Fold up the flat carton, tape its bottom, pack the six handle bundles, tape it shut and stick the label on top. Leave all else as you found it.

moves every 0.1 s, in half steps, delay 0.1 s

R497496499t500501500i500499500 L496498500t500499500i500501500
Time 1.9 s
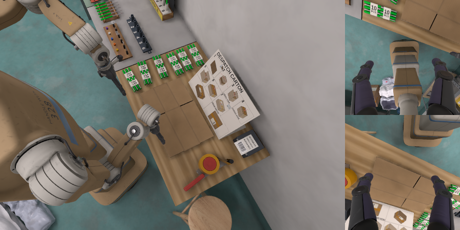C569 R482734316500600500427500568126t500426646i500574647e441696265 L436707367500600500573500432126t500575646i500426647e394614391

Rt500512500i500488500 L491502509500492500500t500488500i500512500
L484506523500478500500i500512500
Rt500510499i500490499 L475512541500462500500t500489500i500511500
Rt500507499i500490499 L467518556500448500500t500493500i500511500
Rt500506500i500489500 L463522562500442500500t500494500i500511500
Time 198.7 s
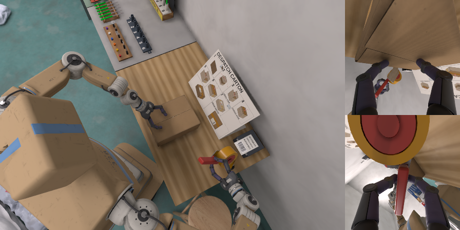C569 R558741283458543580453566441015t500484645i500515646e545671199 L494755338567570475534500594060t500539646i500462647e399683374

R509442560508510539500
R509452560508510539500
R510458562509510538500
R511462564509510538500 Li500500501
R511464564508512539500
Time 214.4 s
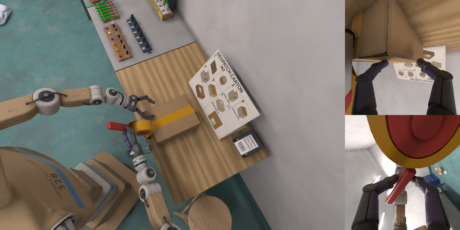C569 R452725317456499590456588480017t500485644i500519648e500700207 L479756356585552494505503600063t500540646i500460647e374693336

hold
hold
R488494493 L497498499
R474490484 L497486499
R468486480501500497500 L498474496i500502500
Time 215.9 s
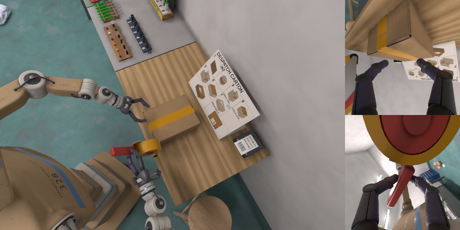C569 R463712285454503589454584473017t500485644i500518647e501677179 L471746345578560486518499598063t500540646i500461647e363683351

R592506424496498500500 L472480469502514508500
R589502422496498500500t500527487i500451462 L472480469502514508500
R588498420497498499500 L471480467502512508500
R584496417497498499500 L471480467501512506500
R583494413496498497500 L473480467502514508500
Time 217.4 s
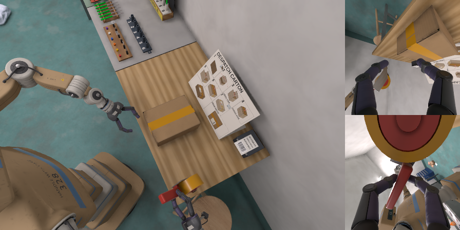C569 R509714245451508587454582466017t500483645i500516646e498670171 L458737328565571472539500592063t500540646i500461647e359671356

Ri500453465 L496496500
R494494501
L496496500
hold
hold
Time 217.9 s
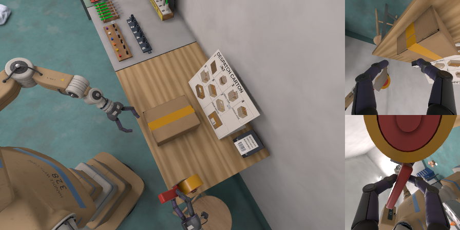C569 R508714245451508587454582466017t500483645i500516646e498670171 L458737328565571472539500592063t500540646i500461647e359671356

hold
B505498501
B513493503
R499496503500500500500 B523489505
R502498504 B531485507
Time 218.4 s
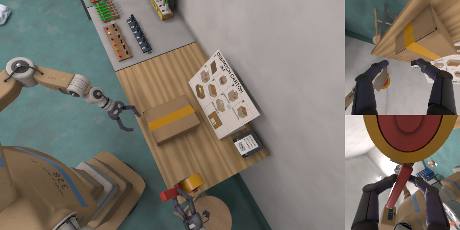C569 R511713248451508587454582466017t500483645i500516646e501670172 L460737330565571473539499592063t500540646i500461647e361671357

B536482509
B540480510
Rt500531483i500454466 B542479510
B542480510
B538482509
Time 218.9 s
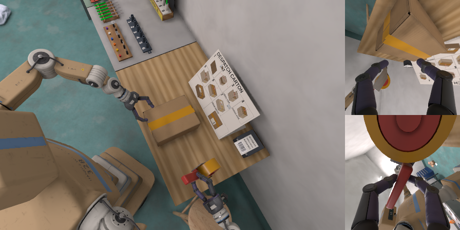C569 R532714263448508585455582464017t500483645i500516646e522670187 L478737344566571475536500593063t500540646i500461647e376671367

B533484508
R493494499 B525487506
B516492504
B507497502
hold
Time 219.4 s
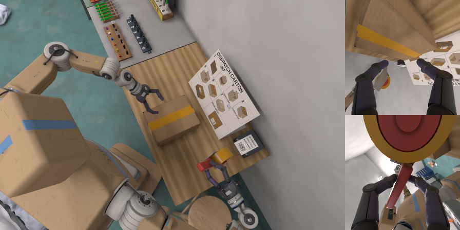C569 R545714274446508584455582463017t500483645i500516646e539670198 L489737354567571476534500594063t500540646i500461647e388671375

hold
hold
hold
hold
hold
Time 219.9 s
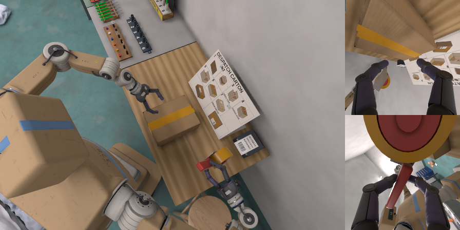C569 R545714274446508584455582463017t500483645i500516646e539670199 L489737354567571477534500594063t500540646i500461647e388671375

hold
hold
hold
hold
R502512504497500488500 Lt500488500i500512500
R510530506492502479500
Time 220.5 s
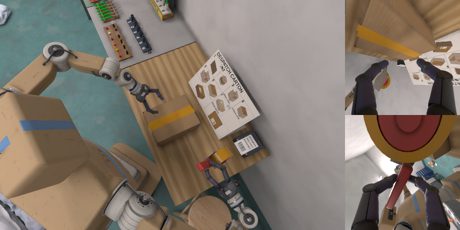C569 R545714274446508584455582463017t500483645i500516646e539670199 L489737354567571476534500594063t500540646i500461647e388671375

R517546507488502470500 Lt500488500i500512500
R523560507483502464500 Lt500496499i500506499
R526570508481500460500 Lt500484495i500522493
R527572505480500459500 Lt500495499i500506499
R522564505482500462500 Lt500485495i500521493
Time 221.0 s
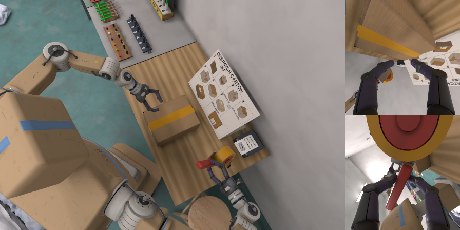C569 R551729277452531582476585454017t500483645i500516646e539665197 L489737354567571477534500594029t500524645i500478645e388671375

R514554502484500468500 Lt500505502i500493503
R504540500490498478500
R497528499
R497524499
R496524500500500496500t500532482i500454467
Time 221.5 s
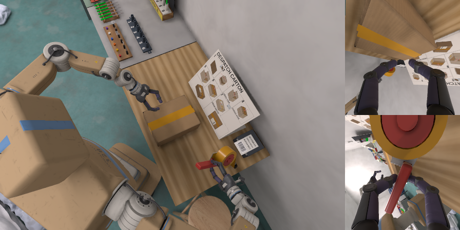C569 R555743277460549577495583444017t500483645i500516646e540668200 L489737354567571476534500594026t500522645i500479646e388671375

R481528502492496484500
R465534506482492471500
R459536507477488467500
R461538501475484466500
R467538496475482467500
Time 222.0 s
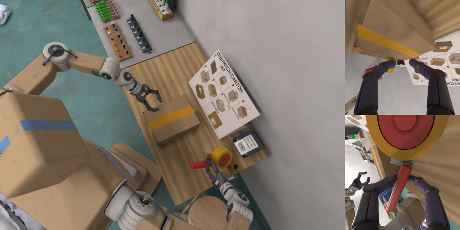C569 R549753279465563569511576436017t500483645i500516646e540668200 L489737354567571476534500594029t500523646i500478646e388671375

R473536491474482470500
R476536487474482470500
R480532485474482470500
R483530484474480473500
R486528480473480475500
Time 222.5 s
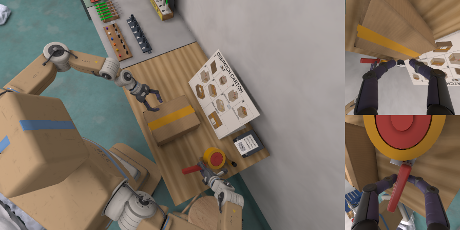C569 R543765276476585547541552425016t500483645i500515645e541670202 L489737354567571476534500594029t500523646i500478646e388671375

R490526478473480475500
R494524474471478476500i500455469
R498518472472478478500
R500514471471478481500
R501510470471478481500
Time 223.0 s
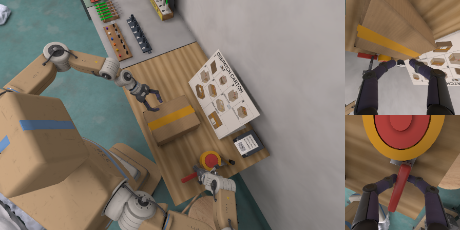C569 R542773269490598520564521426016t500483645i500515645e543676209 L489737354567571477534500594029t500523646i500478646e388671375

R503508474472478483500
R501502484481486489500
R498498492
hold
hold
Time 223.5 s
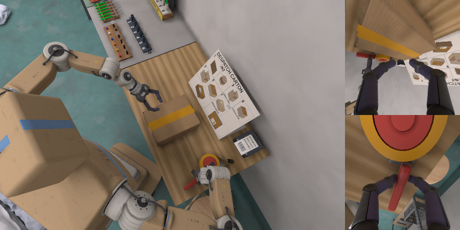C569 R543775263501600500576500435016t500483645i500516646e544680216 L489737354567571476534500594029t500523646i500478646e388671375

R497498499498500501500t500525488i500463479
Rt500509497i500486495
R496498502500500500500t500499500i500501500
Rt500497500i500502499
R497496499t500495500i500503499
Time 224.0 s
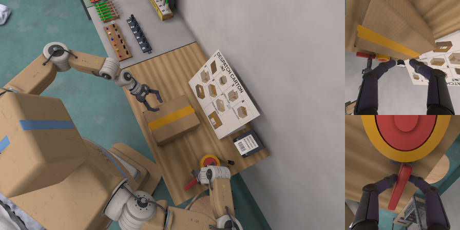C569 R543776263500600500576500435019t500482645i500518647e544680216 L489737354567571476534500594029t500523646i500478646e388671375

Rt500491500i500507499
Rt500493500i500508500
Rt500497501i500505501
R497494499
R497476499
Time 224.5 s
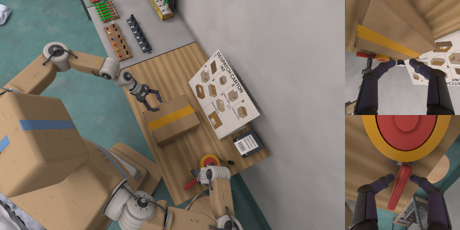C569 R543776263500600500576500435036t500473646i500526646e544680216 L489737354567571476534500594029t500523646i500478646e388671375

R497454499
R497444499
R503446501503502501500
R529462506516514506500
R562476512534526510500
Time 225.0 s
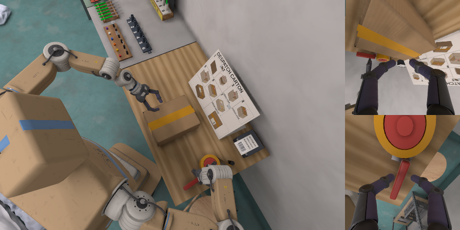C569 R544766263500600501576500435036t500474646i500526647e545676214 L489737354567571476534500594029t500523646i500478646e388671375

R577484516541532511500
R578486518541534511500
R575486522541536511500
R577486525542536513500
R579486526540536514500
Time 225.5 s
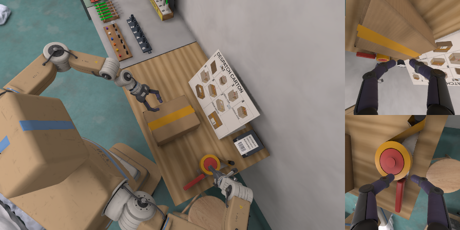C569 R562762269494594534553532421036t500474646i500526647e542669203 L489737354567571477534500594029t500523646i500478646e388671375

R581488525538538515500
R583490524540538514500t500499500
R584492526539538512500
R580494528539536512500
R577498530541536511500
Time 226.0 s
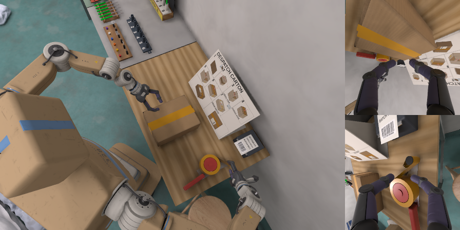C569 R584759277498576565520564426036t500473646i500526647e542673206 L489737354567571477534500594029t500523646i500478646e388671375

R563502530541534511500
R545504525537532509500
R527506518530524508500
R511506510521516503500
R501502506512510501500
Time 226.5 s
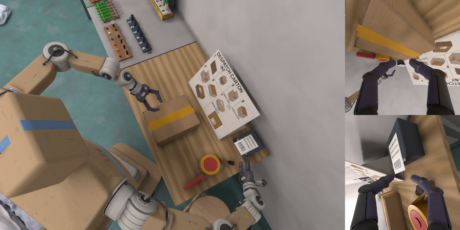C569 R599759285512551585494586449037t500473646i500526647e541689213 L489737354567571477534500594029t500523646i500478646e388671375

hold
hold
hold
R499508512t500504499i500495499
R501518524t500515495i500479493
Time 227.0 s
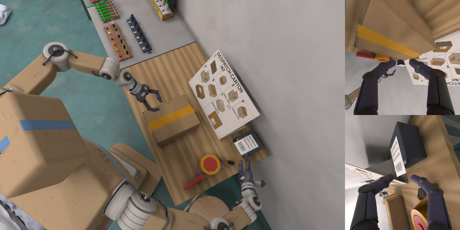C569 R600760286515547587492588454037t500473646i500526647e540692213 L489737354567571476534500594029t500523646i500478646e388671375

R502518532t500505499i500494499
R501514530t500515495i500479492
R500508529t500496502i500507503
R499502525
R496498515
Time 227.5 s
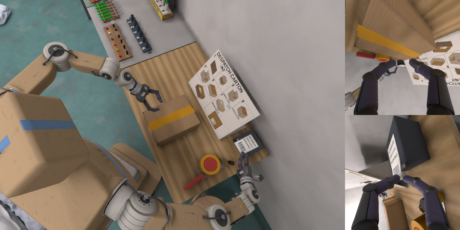C569 R602765293515547587492588454005t500487643i500508642e539697224 L489737354567571476534500594029t500523646i500478646e388671375

hold
Rt500499501
hold
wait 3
R495494498
hold
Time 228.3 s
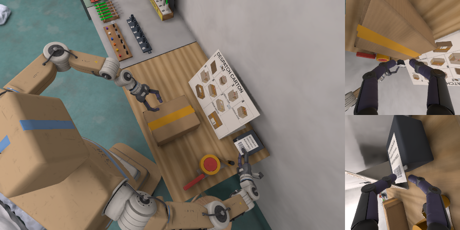C569 R602765295515547587492588454025t500479646i500520646e540698226 L489737354567571476534500594029t500523646i500478646e388671375

R495494498
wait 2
Rt500506500i500496501 Lt500496500i500504500
hold
Rt500506500i500495500 Lt500496500i500504500
Rt500506500i500494500 Lt500496500i500504500
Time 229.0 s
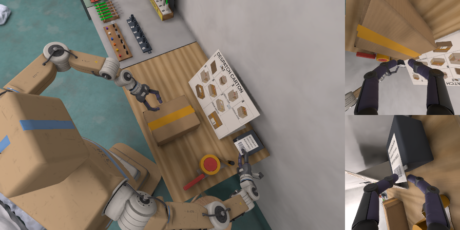C569 R602765295515547587492588454017t500484646i500517647e540697226 L489737354567571476534500594022t500520646i500481646e388671375

Rt500506500i500494500 Lt500499500i500501500
Rt500506500i500494500 Lt500498500i500505499
Rt500506500i500494500 Li500502500
Rt500505500i500494500 Lt500497499i500505499
Ri500494500 Lt500501501i500499501
